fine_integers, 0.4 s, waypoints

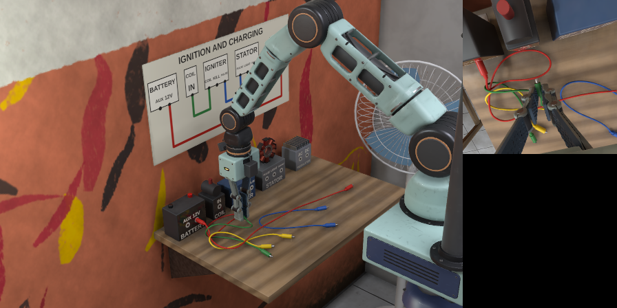R 549 54 53, 0 0 -100, 1 -100 0, 10. Base. Camera -481 1093 986, 63 -62 -46, -72 -70 -5
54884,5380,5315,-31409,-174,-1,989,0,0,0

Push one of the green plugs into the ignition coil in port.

59492,5440,5336,-31412,-180,-10,0,13,0,-1
